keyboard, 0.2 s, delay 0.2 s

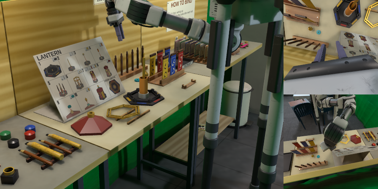R -102 417 1762, 23 97 -4, -18 0 -98, 34. Base. Camera 677, 0 38 93, 100 0 0

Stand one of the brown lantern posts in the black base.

> a10 f26 w22 i1 e5 j3
